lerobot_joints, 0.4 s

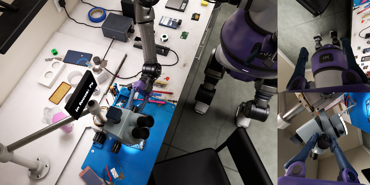R joints -66 127 15 100 -43 -61 -65, 619 -442 189, 100 0 0, 0 70 -71, 31. L joints 121 7 -90 91 -59 93 -95, 375 -37 381, 0 0 -100, 0 -100 0, 100. Torso joints 211. Camera 940 -211 1082, -40 -24 -88, -39 92 -7
{"right_j1.pos": -66.4, "right_j2.pos": 126.9, "right_j3.pos": 15.4, "right_j4.pos": 99.8, "right_j5.pos": -43.0, "right_j6.pos": -61.3, "right_j7.pos": -64.8, "right_grip.pos": 31, "left_j1.pos": 121.4, "left_j2.pos": 6.9, "left_j3.pos": -89.5, "left_j4.pos": 91.1, "left_j5.pos": -58.7, "left_j6.pos": 93.4, "left_j7.pos": -94.7, "left_grip.pos": 100, "t1.pos": 211.4}

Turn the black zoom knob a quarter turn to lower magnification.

{"right_j1.pos": -66.2, "right_j2.pos": 126.9, "right_j3.pos": 15.5, "right_j4.pos": 100.0, "right_j5.pos": -42.5, "right_j6.pos": -61.2, "right_j7.pos": -65.1, "right_grip.pos": 46, "left_j1.pos": 121.4, "left_j2.pos": 6.9, "left_j3.pos": -89.6, "left_j4.pos": 91.1, "left_j5.pos": -58.7, "left_j6.pos": 93.4, "left_j7.pos": -94.8, "left_grip.pos": 100, "t1.pos": 211.5}
